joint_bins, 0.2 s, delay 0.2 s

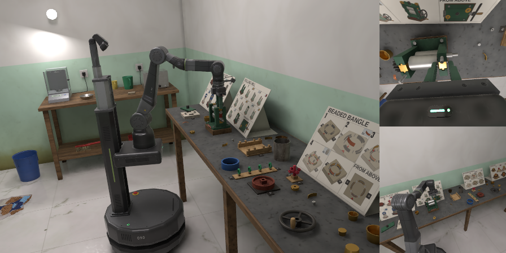R joints 13 29 66 0 85 -26, 552 -179 168, 0 0 -100, 23 -97 0, 29. Torso joints 314. Base. Camera 347 -2071 688, 1 95 -32, 100 -4 -8

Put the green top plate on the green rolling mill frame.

126 122 121 129 139 136 107 128 128 128 128
